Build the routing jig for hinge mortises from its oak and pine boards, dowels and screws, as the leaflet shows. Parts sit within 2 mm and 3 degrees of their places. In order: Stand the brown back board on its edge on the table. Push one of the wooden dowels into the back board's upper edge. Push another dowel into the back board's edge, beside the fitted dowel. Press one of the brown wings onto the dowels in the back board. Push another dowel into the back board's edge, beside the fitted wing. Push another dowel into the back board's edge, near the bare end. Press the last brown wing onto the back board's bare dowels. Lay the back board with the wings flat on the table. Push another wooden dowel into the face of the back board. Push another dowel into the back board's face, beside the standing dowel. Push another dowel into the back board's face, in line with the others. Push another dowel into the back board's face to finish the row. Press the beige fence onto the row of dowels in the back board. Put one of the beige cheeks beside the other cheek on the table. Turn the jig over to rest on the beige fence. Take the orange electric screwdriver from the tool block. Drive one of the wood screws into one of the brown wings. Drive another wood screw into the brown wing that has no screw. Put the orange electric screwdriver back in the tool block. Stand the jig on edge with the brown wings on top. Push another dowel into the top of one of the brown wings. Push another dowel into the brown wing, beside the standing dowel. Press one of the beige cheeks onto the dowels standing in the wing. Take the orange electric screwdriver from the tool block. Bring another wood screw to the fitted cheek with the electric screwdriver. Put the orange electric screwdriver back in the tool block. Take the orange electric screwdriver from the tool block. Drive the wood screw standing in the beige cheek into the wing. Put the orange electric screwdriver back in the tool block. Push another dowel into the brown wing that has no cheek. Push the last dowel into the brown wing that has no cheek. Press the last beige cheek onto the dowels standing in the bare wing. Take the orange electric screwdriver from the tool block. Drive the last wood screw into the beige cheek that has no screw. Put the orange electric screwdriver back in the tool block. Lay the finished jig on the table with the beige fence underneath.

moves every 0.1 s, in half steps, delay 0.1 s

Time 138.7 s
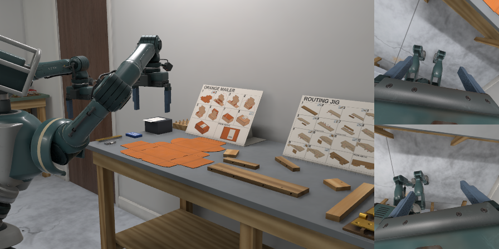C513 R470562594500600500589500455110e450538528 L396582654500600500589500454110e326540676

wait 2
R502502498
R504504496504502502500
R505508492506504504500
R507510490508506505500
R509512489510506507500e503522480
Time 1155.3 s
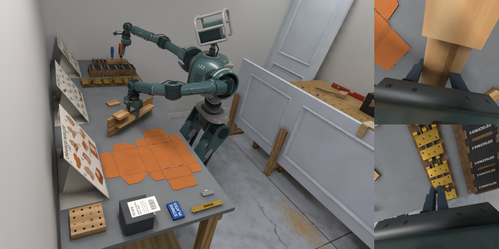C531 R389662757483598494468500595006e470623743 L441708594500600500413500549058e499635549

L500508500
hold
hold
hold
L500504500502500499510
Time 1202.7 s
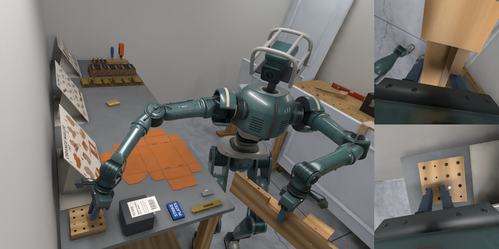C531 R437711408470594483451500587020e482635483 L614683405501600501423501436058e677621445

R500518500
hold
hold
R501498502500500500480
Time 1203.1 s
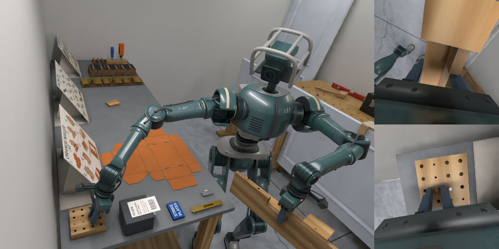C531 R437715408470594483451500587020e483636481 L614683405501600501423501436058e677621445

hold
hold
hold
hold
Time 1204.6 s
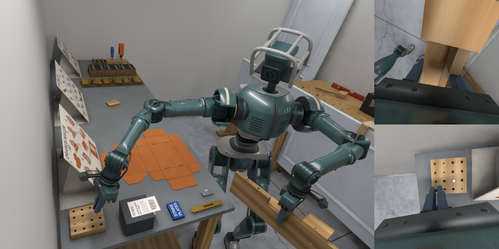C531 R443697405472594481445500583006e481632486 L614683405501600501423501436058e677621445

R594476449500482500500
R587480453500484500500
R580482457500486500500e513488470 Le500498500
R564484467500490500500
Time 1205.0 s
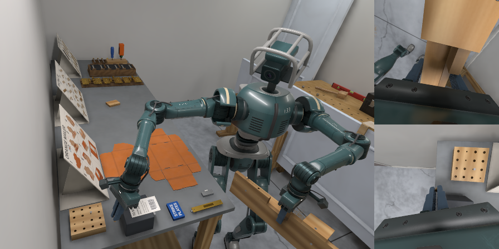C531 R464691394474594478434499575006e483631481 L614683405501600501423501436058e677621445

R547486475499492498500
R526494487499494498500
hold
R500500500
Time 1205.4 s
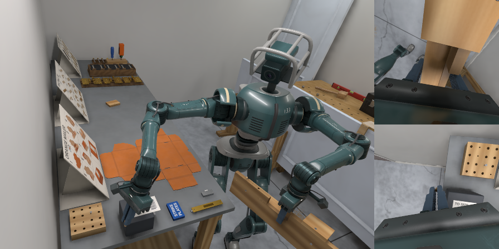C531 R473689389476594476430500571006e485629477 L614683405501600501423501436058e677621445

hold
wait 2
B499500498
B497499496
B495499494
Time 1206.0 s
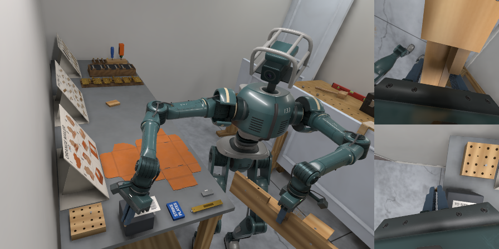C531 R472689390476594476430500572006e485629477 L614683405501600501423501437058e677621445

B494499493
B493499491
B492498489
B491498488
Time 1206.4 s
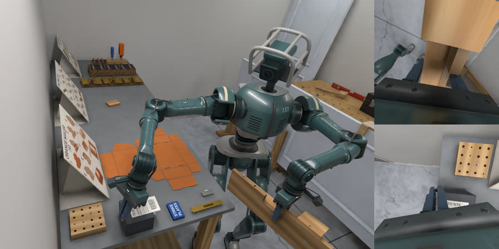C531 R468689396475594477432500573006e483629482 L610683408501600501421501438058e674621446

B490498487
B489498487
B489498487
B490498487
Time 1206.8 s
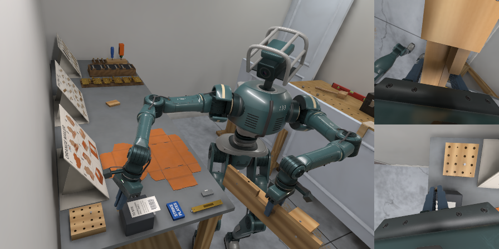C531 R462689405474594478435500576006e480629491 L604683412501600501419501441058e670621448

B491498487
B491498487
B491498488
B492498490
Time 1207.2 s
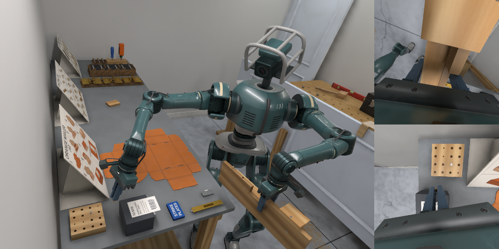C531 R456689415474594479438500578006e477629500 L599683416501600501417501445058e665621450

B494499492
B495499494
B496499495
hold
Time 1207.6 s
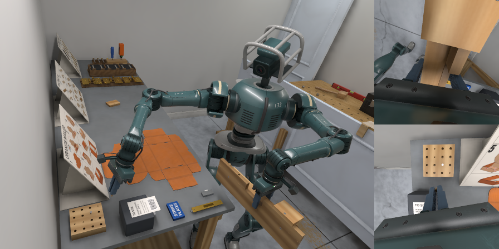C531 R453689421473594479439500579006e476629506 L595683419501600501416501446058e663621451

hold
B499500499
B497500496
B495499494
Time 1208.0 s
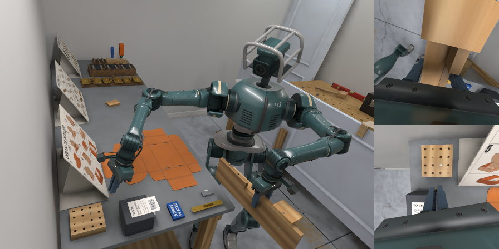C531 R452689422473594480440500580006e476629507 L595683419501600501415501447058e662621451

B494499492
B493498491
B492498489
B491498488
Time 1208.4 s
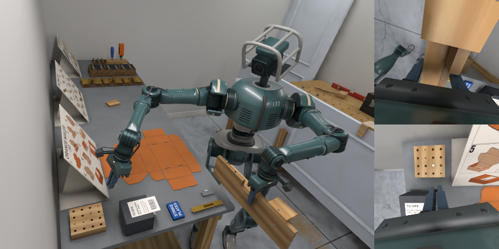C531 R449689429473594480442500581006e474629513 L591683423501600501414501449058e660621453

B490498487
B490498487
B490498487
B490498487
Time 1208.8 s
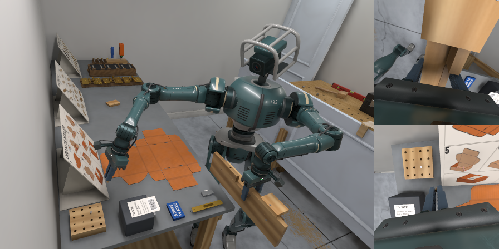C531 R444689439472594481445500583006e473629522 L586683427501600500412501452058e655621455

B490498487
B490498488
B491498489
B493498490
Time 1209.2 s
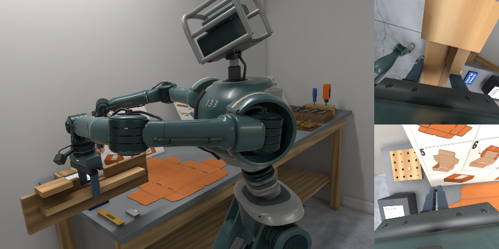C514 R386607611474594521563500578006e474547609 L417601472501600499428501569058e464539415

B494499491
B495499493
B496499495
hold
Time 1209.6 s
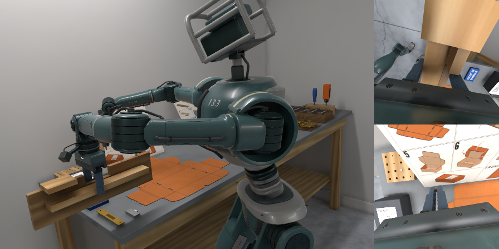C514 R392607616474594522565500576006e480548612 L419601476501600499430501571058e465539418

hold
B499500498
B497500496
B495499494
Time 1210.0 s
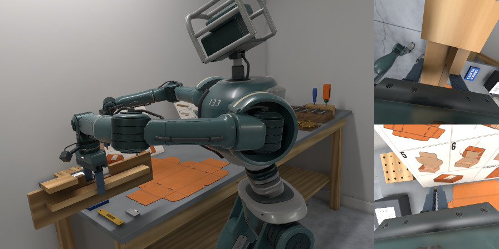C514 R393607617475594522566500575006e481547612 L420601478501600499430501572058e465539418

B494499493
B493499491
B492498489
B491498488
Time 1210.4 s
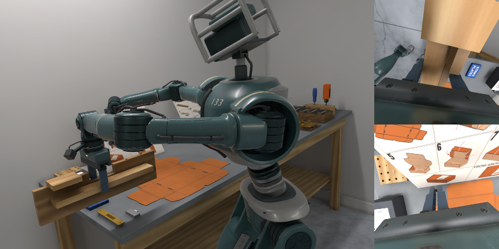C514 R399607622475594523567500574006e486547614 L422601481501600499432501573058e466539421

B490498487
B490498487
B490498487
B490498487
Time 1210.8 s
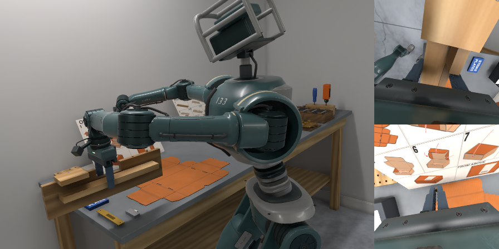C514 R408607629476594524570500571006e495547618 L426601488501600499435501576058e467539425

B490498487
B490498488
B491498489
B492498490
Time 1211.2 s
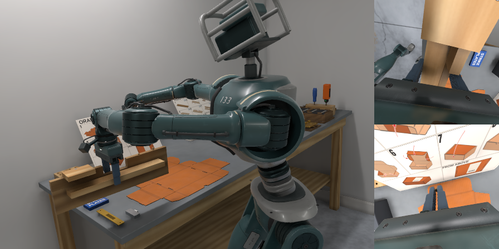C514 R417607635477594524573500569006e503547621 L430601493501600499438501578058e469539430

B494499492
B495499493
B497499495
hold
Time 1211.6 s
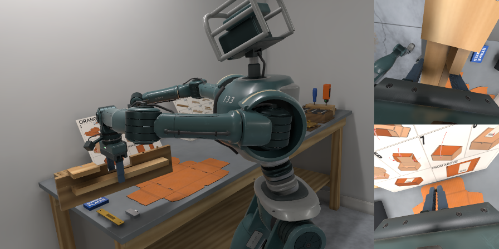C514 R423607639477594525574500567006e509547623 L432601497501600499440501580058e470539433

hold
B498500498
B497500496
B495499494
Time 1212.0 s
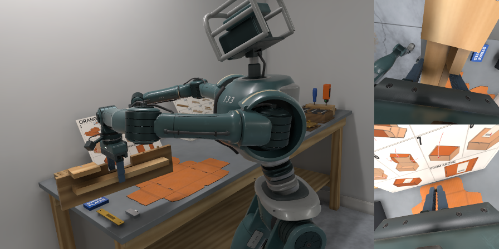C514 R424607640478594525575500567006e511547624 L433601498501600499440501580058e470539433

B494499492
B492498490
B492498489
B491498488
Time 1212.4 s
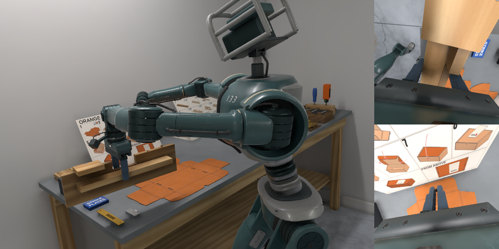C514 R430607644478594526576500565006e516547625 L436601502501600499442501582058e471539436

B490498488
B490498487
B490498487
B490498487
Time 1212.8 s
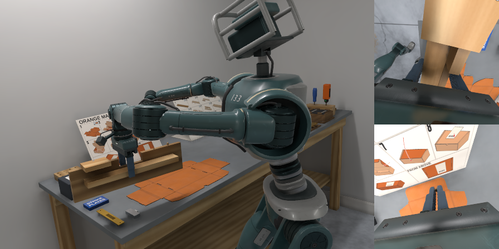C514 R440607650479594527579500562006e525547628 L440601507500600499445501584058e473539440

B490498487
B491498488
B492498489
B493499491
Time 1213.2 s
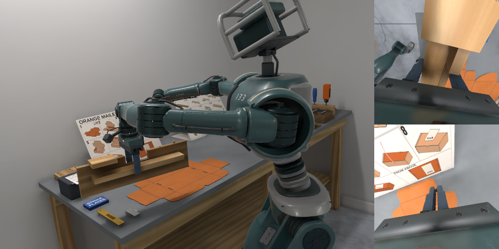C514 R449607654480594527581500559006e534547630 L444601512500600499448501585058e475539444

B494499492
B495499494
B497499496
hold
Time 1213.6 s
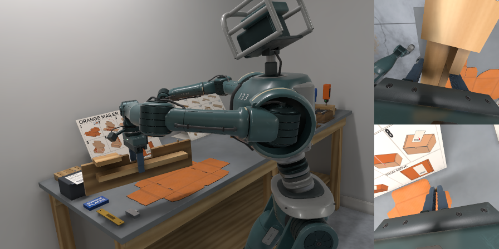C514 R456607657481594528582500557006e540547631 L447601515500600499450501587058e477539447

L500496500 B499500499
B498500497
B496499494
B494498492
